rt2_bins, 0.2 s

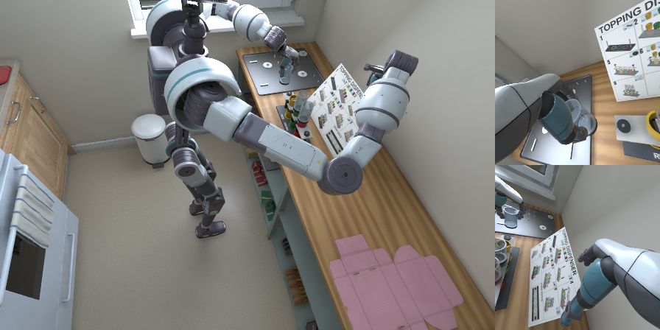R 723 -194 1227, 0 -1 -100, 64 77 0, 119, tips 21 -14 152, 30 130 154, 6 130 155. L 570 242 1042, 0 0 -100, -93 -36 0, 50, tips 21 -21 153, 30 -92 155, 6 -91 155. Base. Camera -134 -870 2012, 24 51 -83, 94 -34 7

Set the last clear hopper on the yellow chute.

0 128 128 128 128 128 128 0 128 128 128 128 128 128 128 128 128 124 95 142 128 128 116 180 128 128 128 128 128 128 128 128 128 128 128 128
